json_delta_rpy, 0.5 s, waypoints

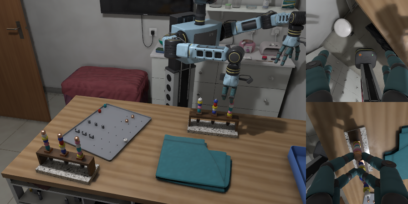R 569 -261 1043, 0 0 -100, 54 -84 0, 9, tips 19 -11 130, 19 14 131, -19 5 127, -19 -5 127. L 562 185 1140, 0 0 -100, 0 -100 0, 112, tips 19 66 131, 19 -66 131, -19 -66 131, -19 66 131. Base. Camera 1245 -1132 1657, -72 47 -52, 55 84 0

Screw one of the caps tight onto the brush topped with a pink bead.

{"right": {"position": {"x": -2.6, "y": 14.1, "z": 0.4}, "rotation": {"roll": -0.1, "pitch": 0.1, "yaw": -43.4}, "grip": 0.00, "thumb": {"thumb_x": 0.1, "thumb_y": 26.9, "thumb_z": -16.3}, "index": {"index_x": 0.0, "index_y": -40.4, "index_z": -29.8}, "middle": {"middle_x": 0.0, "middle_y": -31.5, "middle_z": -24.8}, "ring": {"ring_x": 0.0, "ring_y": 30.4, "ring_z": -24.1}}, "left": {"position": {"x": -0.1, "y": 0.3, "z": 0.0}, "rotation": {"roll": 0.0, "pitch": -0.1, "yaw": 0.0}}, "base": {"forward": 0.0, "left": -0.1, "turn_left": 0.0}}
